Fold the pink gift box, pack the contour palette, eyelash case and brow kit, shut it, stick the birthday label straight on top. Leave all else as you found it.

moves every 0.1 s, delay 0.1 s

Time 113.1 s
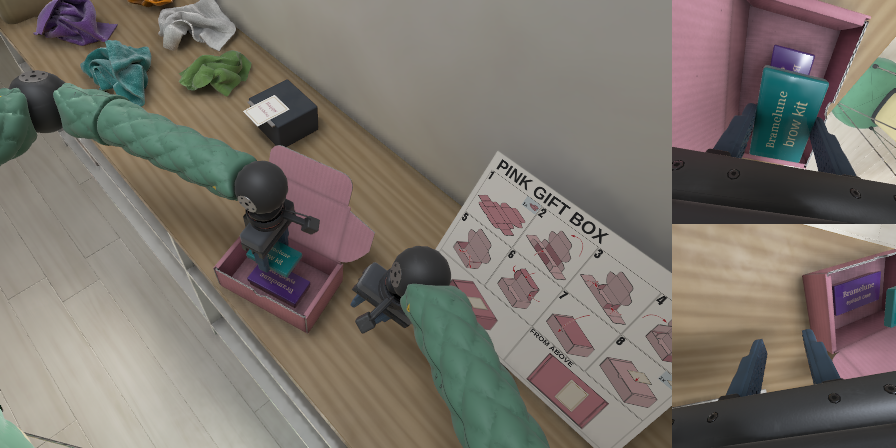C555 R512725359468593519420462546040e545639227 L468729390500600500450500414057e353678445

hold
hold
L500517499
L499536499
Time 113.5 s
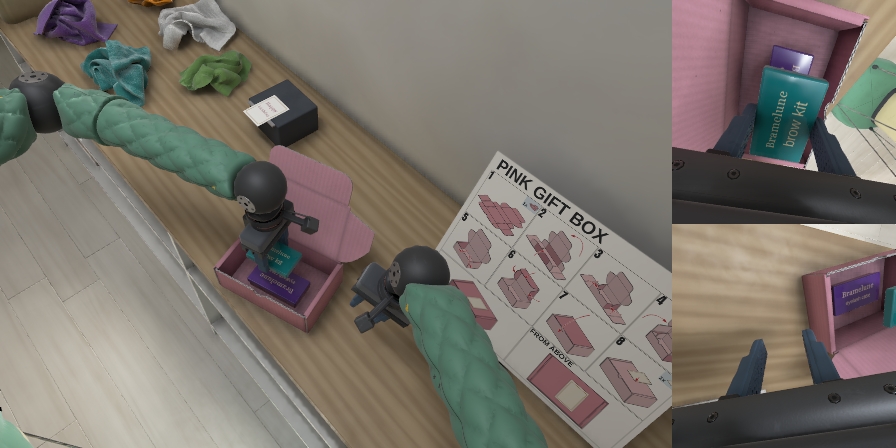C555 R512725359468593519420462546040e545639227 L468729390500600500450500414057e354678445

L498547500
L498542501500500500500
L498530500
L499515499
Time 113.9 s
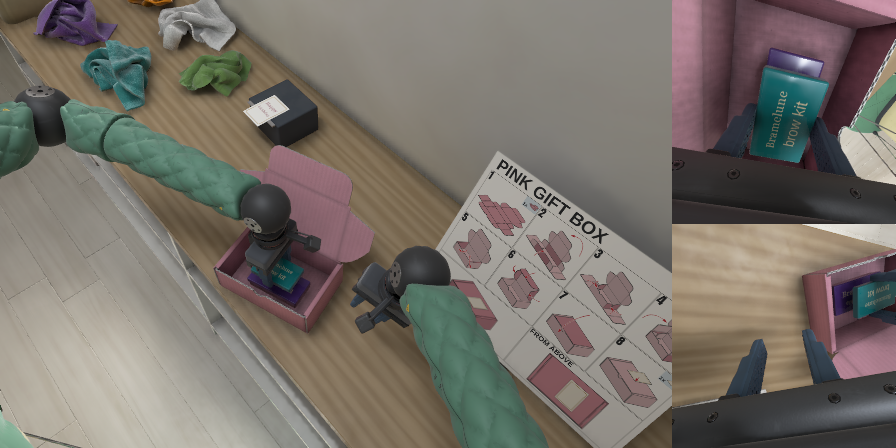C555 R512725359468593519420462546040e545639227 L468746390500600500450500414057e353686443

L499508499
L499507499500500500513
L499503500
hold
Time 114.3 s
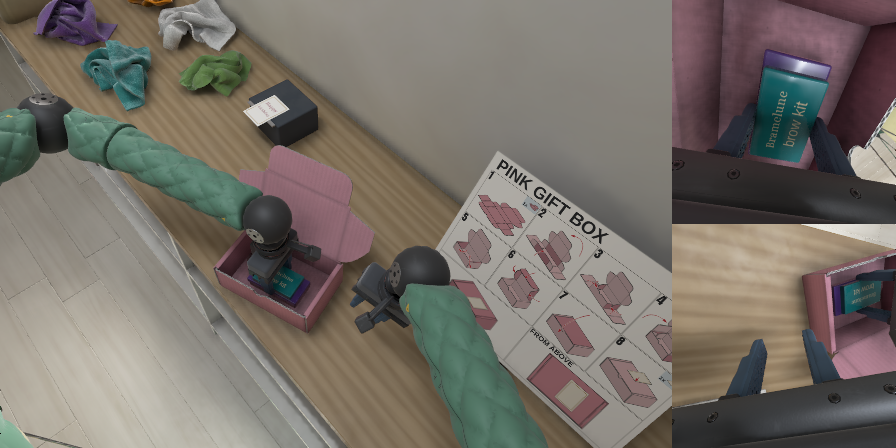C555 R512725359468593519420462546040e545639227 L468752390500600500450500414062e353689442

L498499500
L498499500
hold
hold
L499475500
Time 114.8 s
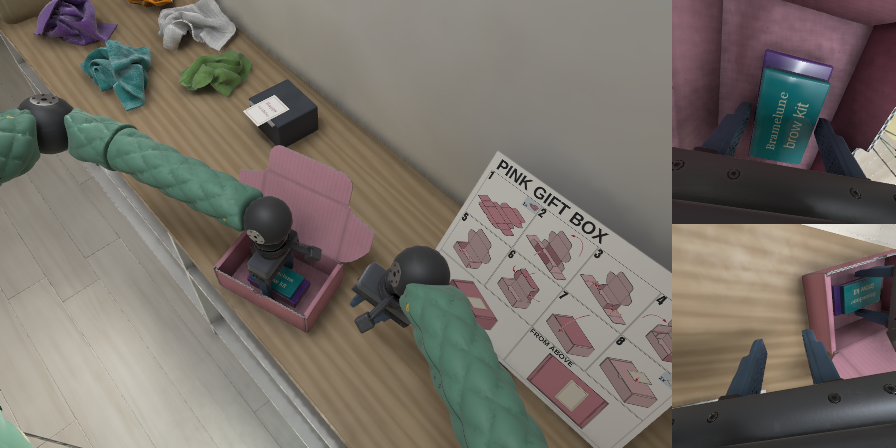C555 R512725359468593519420462546040e545639227 L468752390500600500450500414070e353689442

L499452500499500499500
L499440499494499496500
L497443500488497492480
L491448511482496489500
